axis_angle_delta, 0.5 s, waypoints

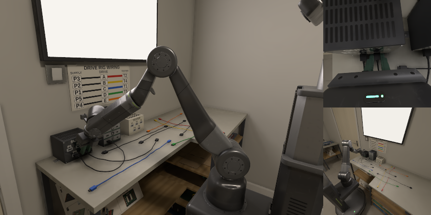R 669 223 37, 50 1 -86, 1 -100 0, 19. Base. Camera -85 652 459, 56 -79 -25, -81 -59 2

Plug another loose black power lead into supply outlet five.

position: -0.2 0.0 0.0; rotation: -0.25 0.96 0.11 0.2; gripper: 3.4
base: 0.0 0.0 0.0
